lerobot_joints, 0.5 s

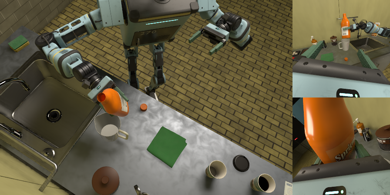R joints 62 75 -26 119 -104 27 33, 560 -312 302, 85 52 -12, 44 -81 -37, 73. L joints 67 46 -13 144 -100 57 1, 378 104 358, 45 -89 -9, -86 -41 -29, 110. Torso joints 456. Camera 913 -360 1138, -40 18 -90, 26 96 8
{"right_j1.pos": 62.2, "right_j2.pos": 74.7, "right_j3.pos": -26.5, "right_j4.pos": 118.7, "right_j5.pos": -104.3, "right_j6.pos": 27.4, "right_j7.pos": 33.2, "right_grip.pos": 67, "left_j1.pos": 67.3, "left_j2.pos": 45.6, "left_j3.pos": -12.8, "left_j4.pos": 143.8, "left_j5.pos": -99.8, "left_j6.pos": 56.6, "left_j7.pos": 1.2, "left_grip.pos": 100, "t1.pos": 456.1}

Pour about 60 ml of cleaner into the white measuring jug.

{"right_j1.pos": 37.7, "right_j2.pos": 71.4, "right_j3.pos": -18.0, "right_j4.pos": 132.5, "right_j5.pos": -130.7, "right_j6.pos": 20.0, "right_j7.pos": 58.8, "right_grip.pos": 57, "left_j1.pos": 67.2, "left_j2.pos": 45.7, "left_j3.pos": -12.7, "left_j4.pos": 143.9, "left_j5.pos": -99.8, "left_j6.pos": 56.6, "left_j7.pos": 1.3, "left_grip.pos": 100, "t1.pos": 456.2}
